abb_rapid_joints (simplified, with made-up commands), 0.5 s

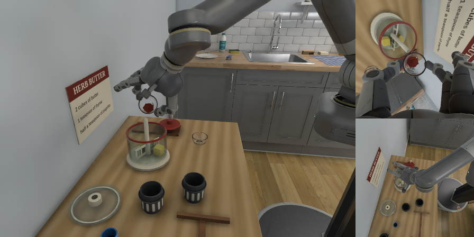R joints -41 38 18 79 -77 74 54, 613 451 207, 60 -19 -78, 80 16 58, 52, tips 0 -39 176, 30 99 175, 0 36 178, -30 94 177. Torso joints 742. Base. Camera 203 935 468, 48 -76 -45, -84 -54 0
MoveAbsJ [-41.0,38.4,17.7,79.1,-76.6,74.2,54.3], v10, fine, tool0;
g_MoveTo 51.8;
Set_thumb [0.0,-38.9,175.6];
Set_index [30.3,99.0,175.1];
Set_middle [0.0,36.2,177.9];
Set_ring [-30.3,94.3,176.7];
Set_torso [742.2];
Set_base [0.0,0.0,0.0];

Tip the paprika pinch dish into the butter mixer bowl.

MoveAbsJ [-50.1,39.6,10.7,85.1,-91.8,75.1,54.9], v80, fine, tool0;
g_MoveTo 37.2;
Set_thumb [0.0,-22.3,171.7];
Set_index [30.3,98.9,175.2];
Set_middle [0.0,11.2,170.9];
Set_ring [-30.3,94.2,176.8];
Set_base [0.1,0.0,0.0];
